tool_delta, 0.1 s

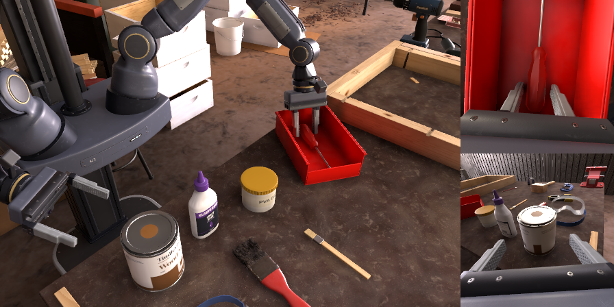R -281 531 473, 92 31 -22, -23 0 -97, 110. L 208 637 882, 7 95 -30, -97 0 -22, 46. Camera 663, -1 63 78, 100 2 0

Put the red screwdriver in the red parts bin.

R500500500 L500500500500500500499
